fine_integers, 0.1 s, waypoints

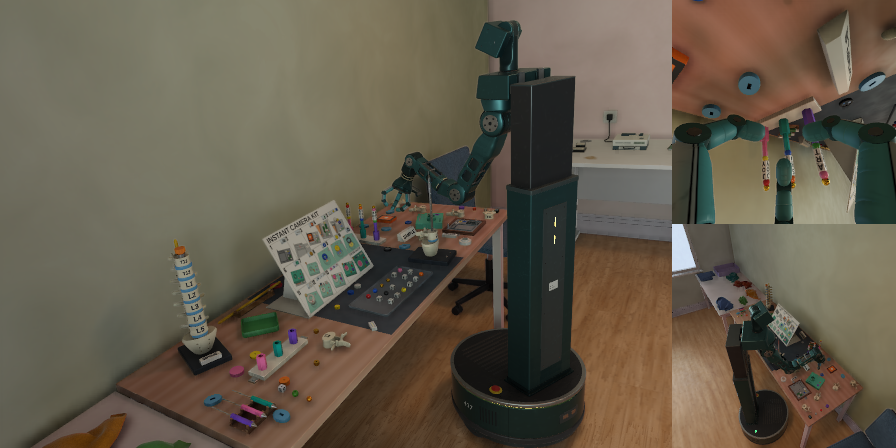R 534 198 110, 0 62 -79, -75 52 41, 46, tips 0 -32 136, 27 16 136, -27 16 136. Base. Camera -1288 1394 841, 84 -42 -33, -48 -87 -12
53415,19788,11049,-11199,25037,8645,4628,0,-3168,13650,2715,1567,13620,-2709,1564,13629,0,0,0

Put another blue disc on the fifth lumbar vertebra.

54969,19499,9049,-14722,24826,6172,4662,0,-3183,13652,2719,1612,13632,-2714,1609,13641,2,0,2
